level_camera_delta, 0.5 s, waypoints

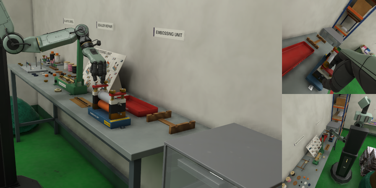R -211 350 1549, 0 100 -1, 65 -1 -76, 26, tips 20 27 148, 19 92 151, 8 53 90, -13 49 80. Base. Camera 534, 1 26 96, 100 -3 0

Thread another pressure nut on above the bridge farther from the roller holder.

R536500516500499500495t500500500i501492499m500500500r500500500 B500500500
